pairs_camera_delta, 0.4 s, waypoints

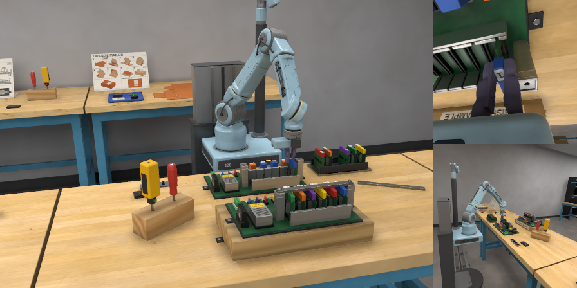R 286 57 1616, 1 94 33, 98 -8 20, 11. Base. Camera 686, -2 -94 -33

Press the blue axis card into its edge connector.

position x=+0 y=+0 z=-1 rotation rx=+0.5 ry=+0.0 rz=-0.2 grip=+15
